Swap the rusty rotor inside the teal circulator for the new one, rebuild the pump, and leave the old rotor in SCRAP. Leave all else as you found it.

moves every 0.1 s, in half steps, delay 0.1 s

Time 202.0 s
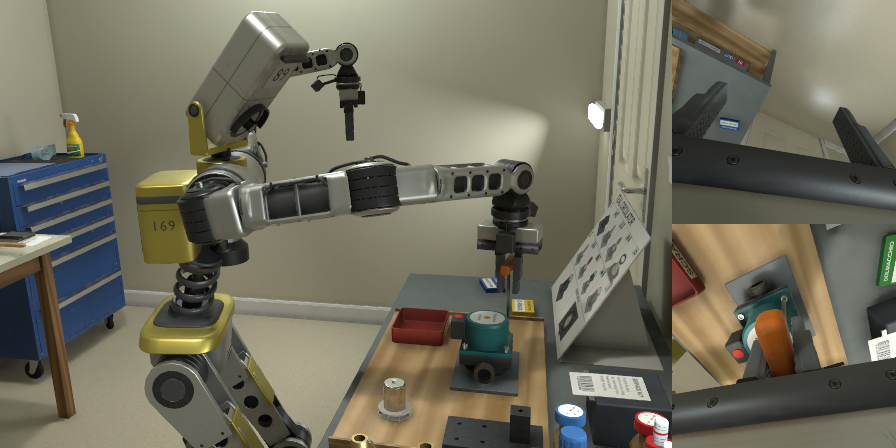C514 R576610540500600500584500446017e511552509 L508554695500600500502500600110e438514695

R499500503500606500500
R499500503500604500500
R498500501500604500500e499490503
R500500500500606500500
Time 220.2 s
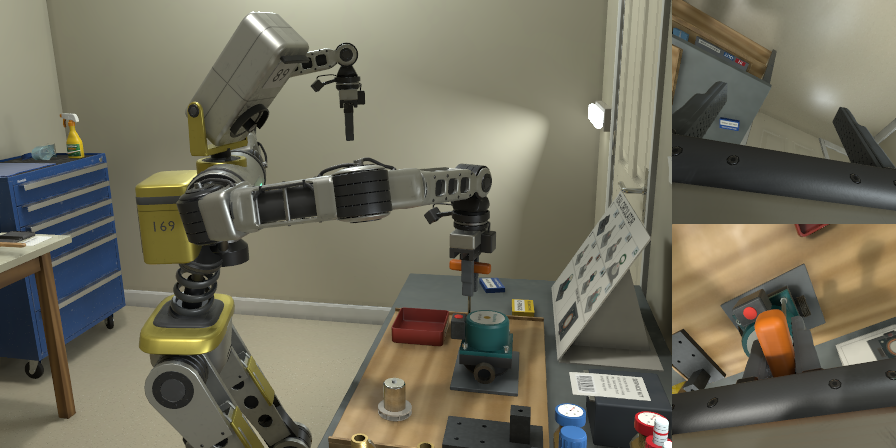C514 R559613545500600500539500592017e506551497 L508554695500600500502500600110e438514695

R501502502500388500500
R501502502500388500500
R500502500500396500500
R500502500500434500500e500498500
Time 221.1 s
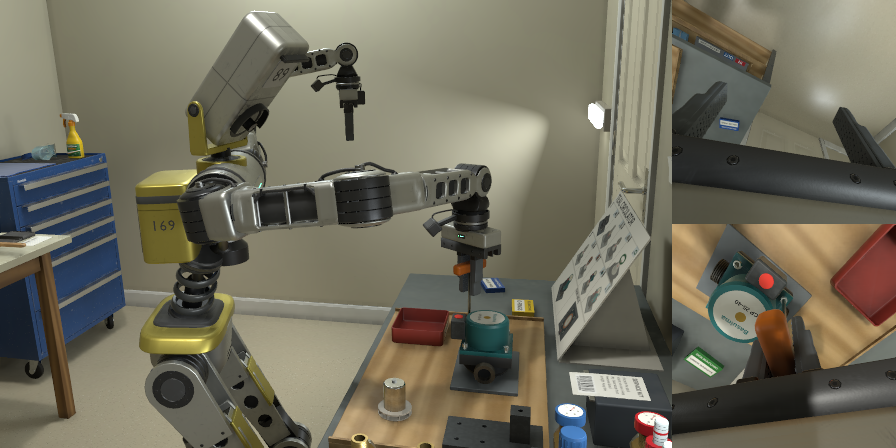C514 R559612546500600500442500582017e507553497 L508554695500600500502500600110e438514695

R500494500500518500500
R500488500500536500500
R500488500500564500500
R502494499500590500500
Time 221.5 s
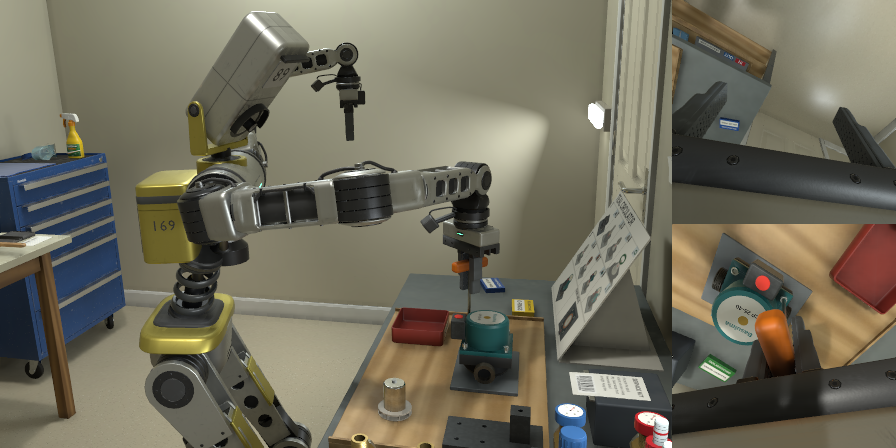C514 R559611546500600500459500591017e507552496 L508554695500600500502500600110e438514695

R501500497500602500500
R499500498500606500500
R497500499500606500500e498488501
R500500500500606500500
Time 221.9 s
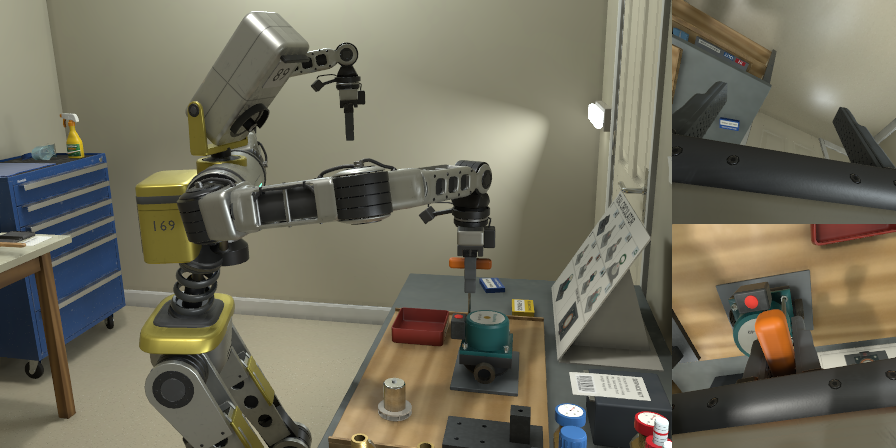C514 R559611545500600500522500597017e506551496 L508554695500600500502500600110e438514695

R500498500500604500500
R499500498500604500500
R497500499500606500500
R497500499500606500500e498488501
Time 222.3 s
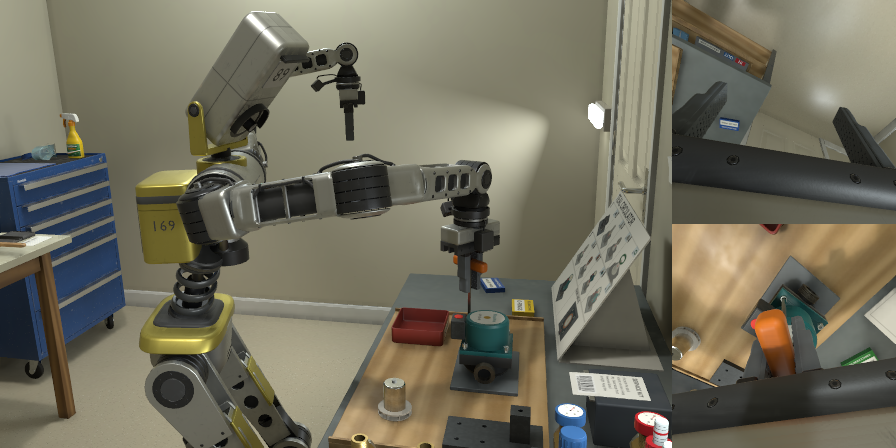C514 R559611545500600500584500554017e506549497 L508554695500600500502500600110e438514695

R498498501500606500500
R498500501500604500500
R498500501500604500500
R500500500500606500500
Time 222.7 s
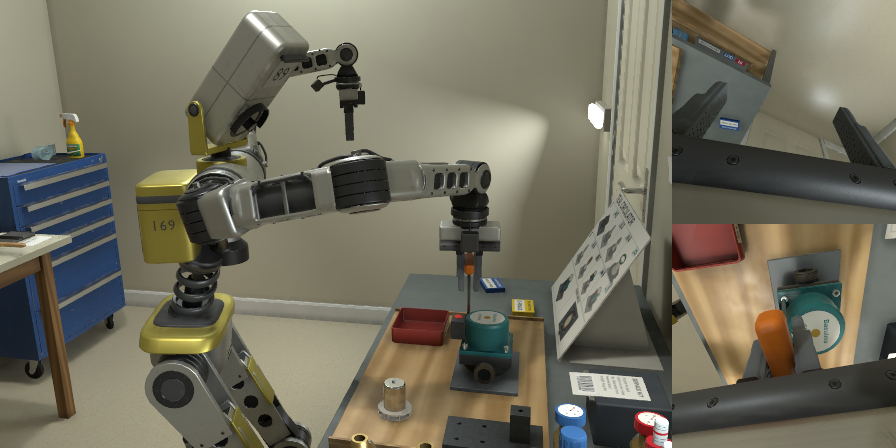C514 R558611545500600500596500471017e506547497 L508554695500600500502500600110e438513695

R501500502500606500500e498486505
R501500502499606498500
R498498501497606499500
R498498501500604500500
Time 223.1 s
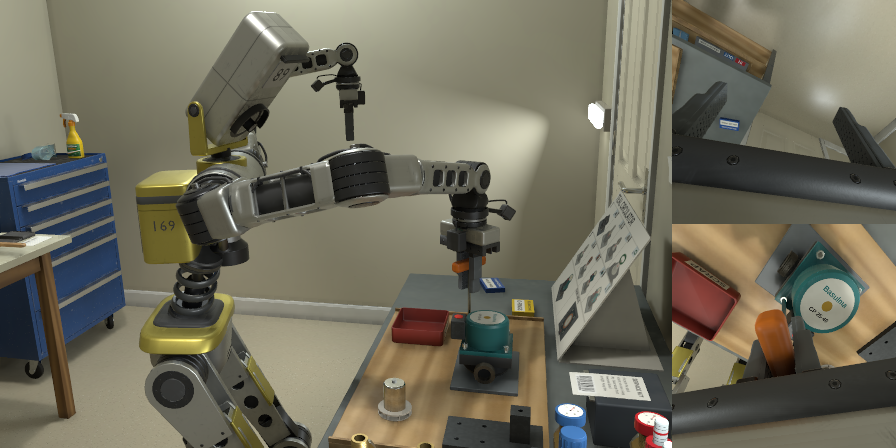C514 R558611546500600500548500412017e505545498 L508554695500600500502500600110e438514695

R501500502500604500500
R501500502500606500500e500486509
R501500502500606500500
R500498500500606500500
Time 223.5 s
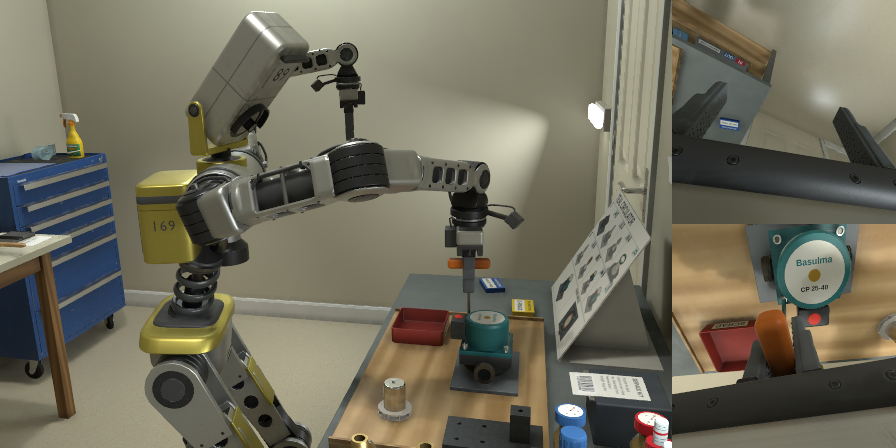C514 R558611546500600500482500402017e505542499 L508554695500600500502500600110e438514695

R500500500500606500500
R501500502500604500500e498482510
R501500502500604500500
R502500499500600500500
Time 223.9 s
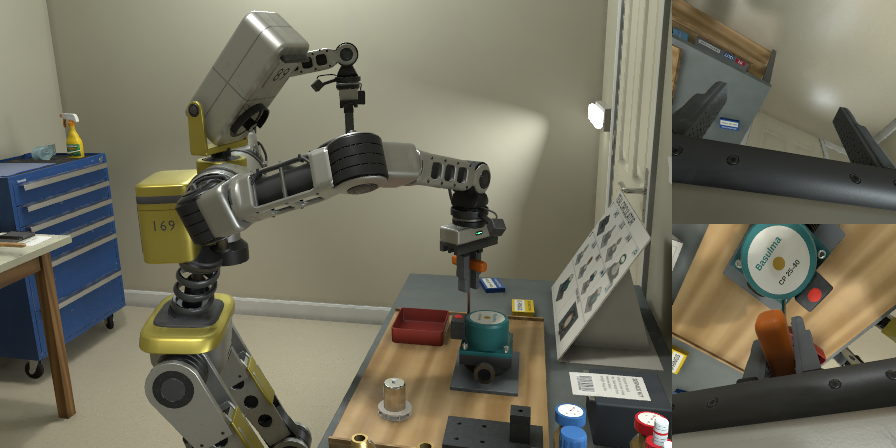C514 R559611546500600500413500450017e505539501 L508554695500600500502500600110e438513695

R502508499500578500500
R500514500500552500500
R500510500500526500500
R500504500
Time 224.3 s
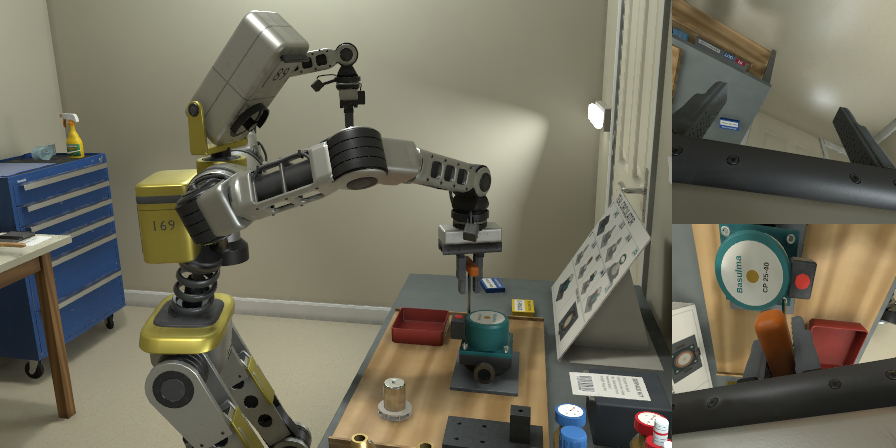C514 R559612546500600500400500499017e505538502 L508554695500600500502500600110e438513695

hold
R500502500500500500500
R500502500500492500500
R500502500500454500500
R498502501500414500500
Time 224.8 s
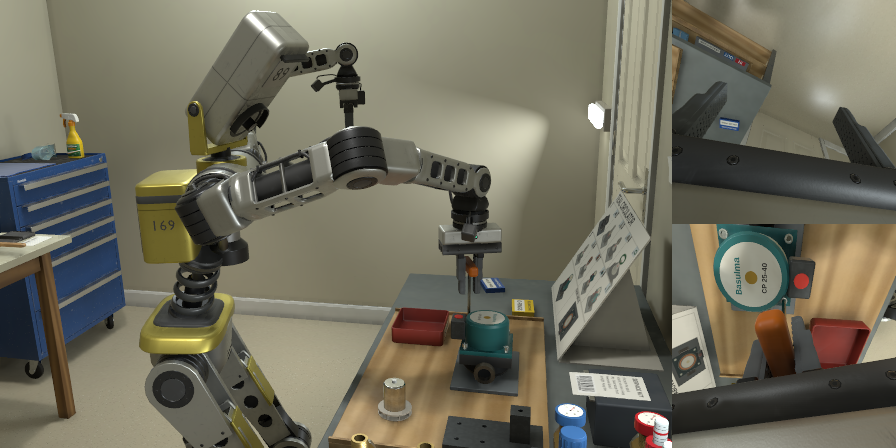C514 R559612546500600500400500500017e505538502 L508554695500600500502500600110e438513695

R497502499500394500500
R497502499500388500500e501512493
R499502498501388502500
R499502498501388502500
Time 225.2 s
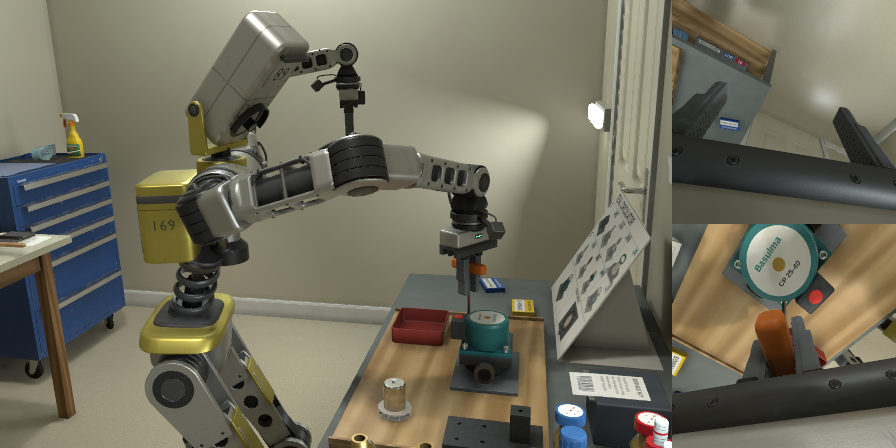C514 R558612546500600500419500442017e505540500 L508554695500600500502500600110e438514695

R499502498500388500500
R499502498500388500500
R499502498500388500500
R499502498500388500500e500506496
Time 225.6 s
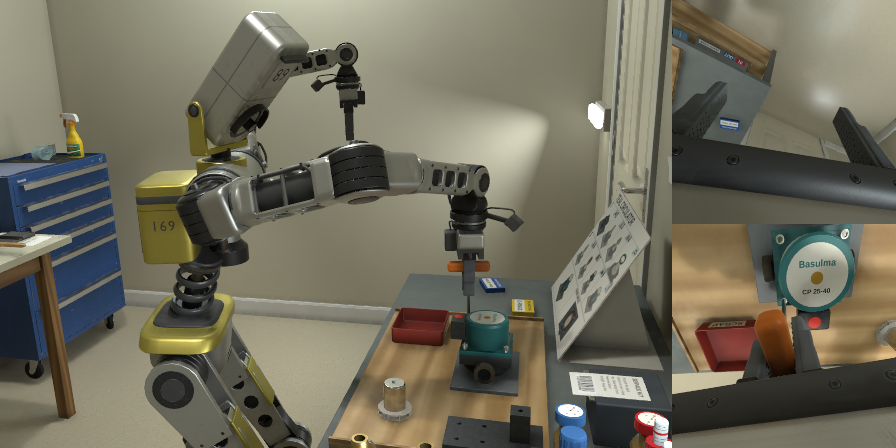C514 R558612546500600500487500401017e506544499 L508554695500600500502500600110e438514695

R499502498500388500500
R501502497500388500500
R502502499501388502500
R502502499499388503500
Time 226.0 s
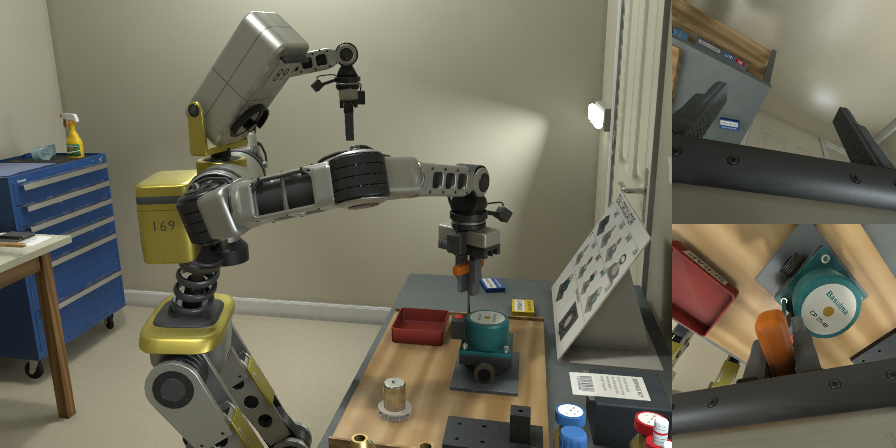C514 R558612545501600500571500430017e506546497 L508554695500600500502500600110e438514695

R502502499500388500500
R502502499500388500500
R502502499500388500500e502508499
R502502499500388500500
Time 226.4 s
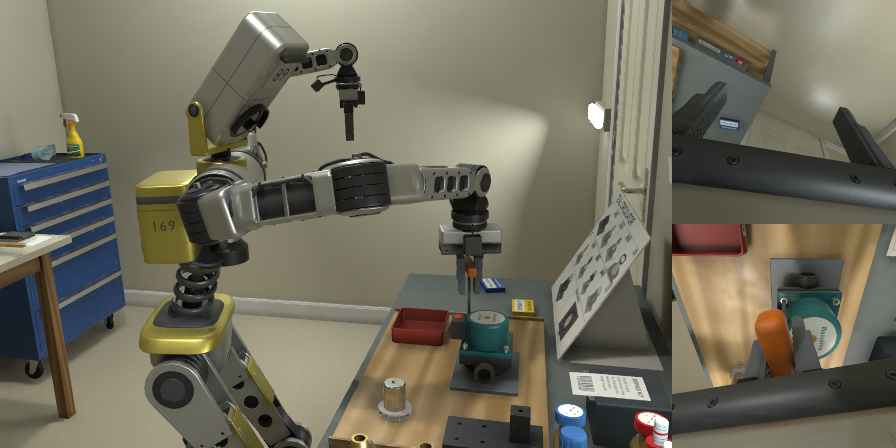C514 R559612545500600500600500504017e506549497 L508554695500600500502500600110e438514695

R502502499500390500500
R502502499500390500500
R502502499500388500500
R501502502500388500500e500502500
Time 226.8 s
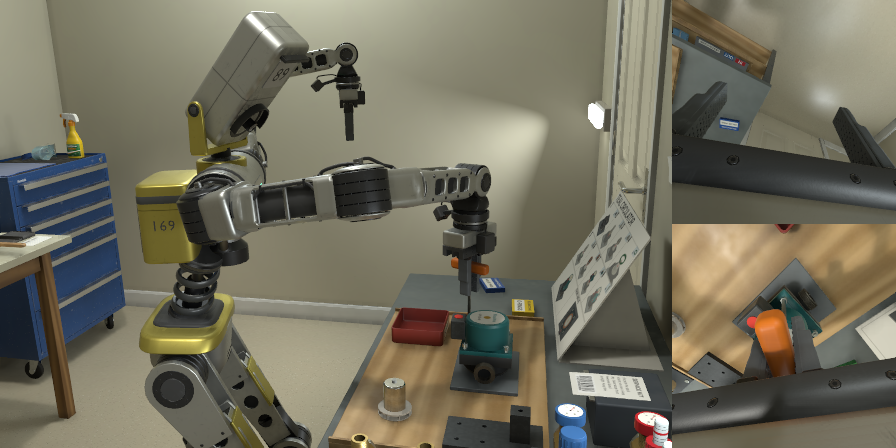C514 R559612545500600500566500575017e506551497 L508554695500600500502500600110e438514695

R501502502500390500500
R501502502500388500500
R501502502500388500500
R501502502500396500500
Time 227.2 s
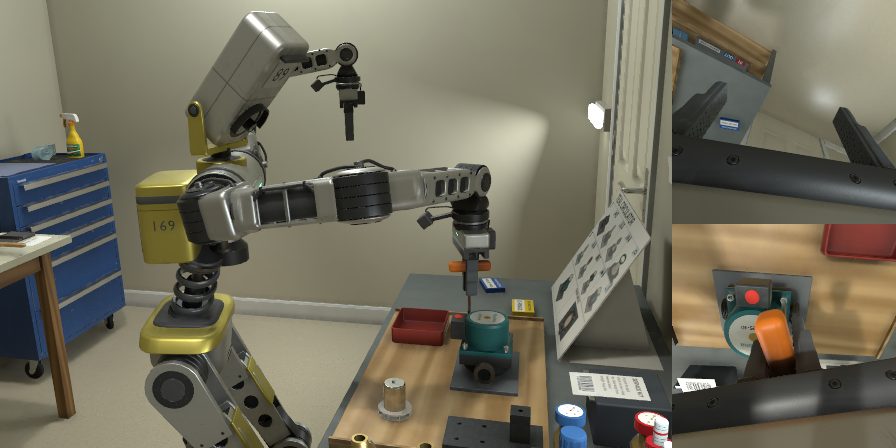C514 R559612546500600500489500599017e506552497 L508554695500600500502500600110e438514695

R500502500500434500500
hold
R500502500500496500500
hold
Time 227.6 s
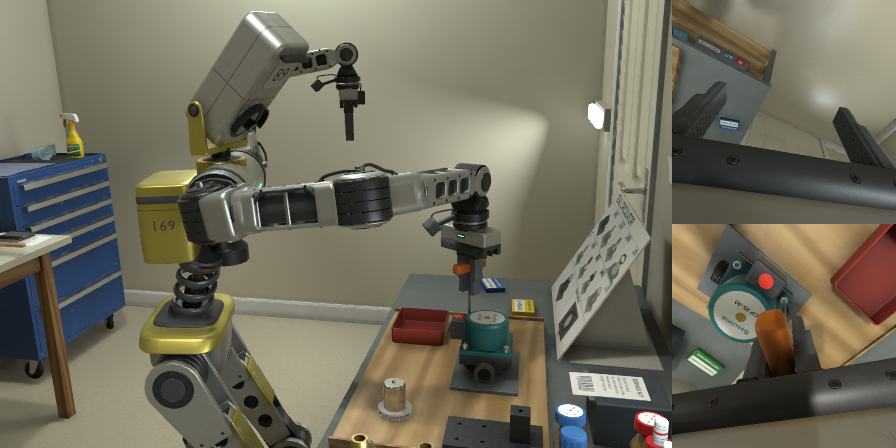C514 R559612546500600500443500582017e507553496 L508554695500600500502500600110e438514695

hold
R500494500500518500500
R500488500500538500500
R502488499500566500500
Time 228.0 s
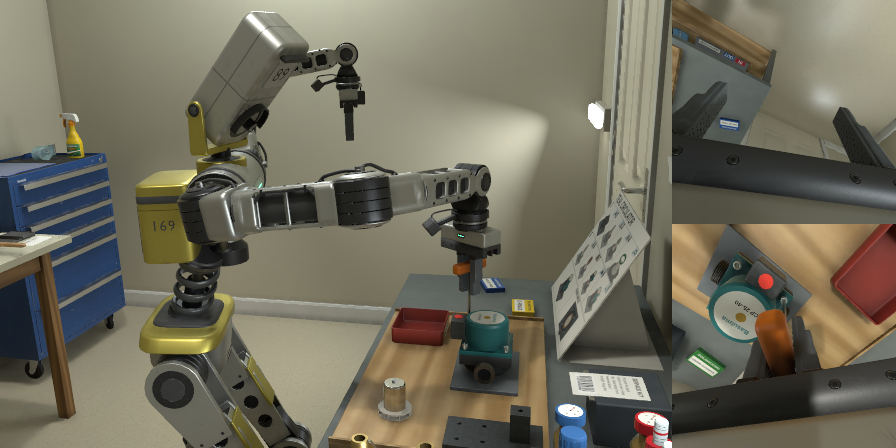C514 R559612546500600500447500585017e507553496 L508554695500600500502500600110e438514695

R502494499500590500500e499488503
R499498498500602500500
R499500498500606500500
R499500498500606500500
